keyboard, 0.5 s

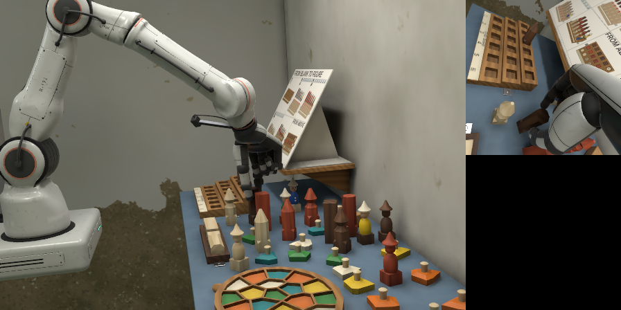R 30 337 1408, 1 100 0, 39 0 92, 26, tips 22 33 176, 21 100 178, 9 61 105, -14 57 94, -30 55 84. Base. Camera 433, -1 17 99, 100 8 0

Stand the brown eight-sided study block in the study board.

> x12 thumb 0 12 -1 index 0 -12 -1 middle 0 0 -1 little 0 0 -1
